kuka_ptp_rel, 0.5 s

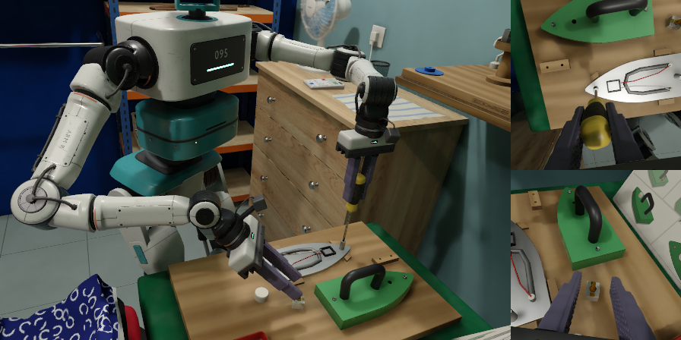R joints 14 49 -36 114 -144 45 14, 515 -178 788, 64 39 -66, 52 -85 0, 41. L joints 86 16 -84 75 -95 94 27, 526 64 904, 0 0 -100, -53 -85 0, 29. Torso joints 340. Base. Camera 762 -738 1395, -48 73 -49, 81 58 7

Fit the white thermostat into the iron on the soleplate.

R: PTP_REL {A1 -0.06, A2 -0.62, A3 -0.24, A4 -0.52, A5 -0.71, A6 -0.31, A7 -0.24}
L: GRIP(0.0)
